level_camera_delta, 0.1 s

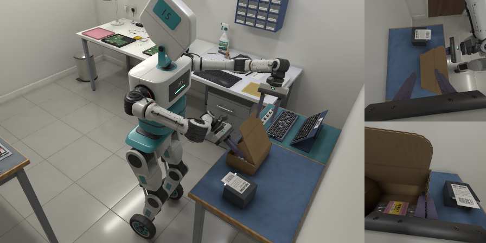R 327 976 1009, 69 49 -54, -63 3 -78, 2. L 422 795 1081, -16 95 -29, -85 2 52, 61. Base. Camera 1900, 1 61 79, 100 -2 0

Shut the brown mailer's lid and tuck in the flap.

R500501500500500500498 L481522506502510500500 B500500500
